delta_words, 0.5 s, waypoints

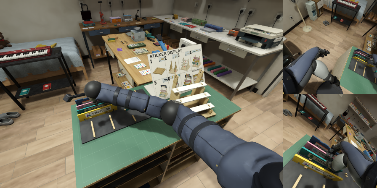R -252 481 487, -7 99 15, -41 -16 90, 16, tips 15 32 124, 24 62 126, 6 62 126, -10 40 66, -21 39 59. L -423 212 110, 47 77 43, 88 -36 -31, 96, tips 15 12 123, 21 -106 124, 4 -106 125, -13 -107 122, -28 -104 102. Base. Head -20 41. Camera 573, 0 66 75, 100 0 0

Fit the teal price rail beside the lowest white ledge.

R left 3 down 27 near 1 tipnear 1 ccw 1 open 1t500500501i500499500m500500500r500500500l500500500 L right 0 B500500500
